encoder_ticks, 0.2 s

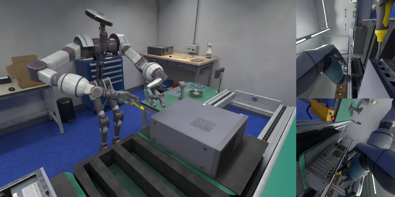R joints 90 63 -88 100 50 8 -64, 845 -254 1038, 99 9 -10, -10 99 -8, 14, tips 21 40 153, 34 73 154, 8 75 154. L joints 91 -8 -46 35 -89 28 72, 1054 -261 1109, 83 -28 -48, 13 94 -33, 24, tips 21 -27 153, 22 -89 155, 9 -54 93. Torso joints 494. Base. Camera 1582 -840 1496, -66 63 -41, 69 72 -1
3071,2769,1047,3190,2618,2141,1325,14,21,40,153,34,73,154,8,75,154,3089,1961,1529,2447,1036,2367,2872,24,21,-27,153,22,-89,155,9,-54,93,494,0,0,2048

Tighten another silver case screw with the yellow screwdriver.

3206,2766,905,3186,2567,2146,1456,1,22,59,147,32,63,150,8,67,151,3087,1961,1530,2447,1037,2367,2869,24,21,-28,153,22,-89,155,9,-54,93,495,0,0,2048
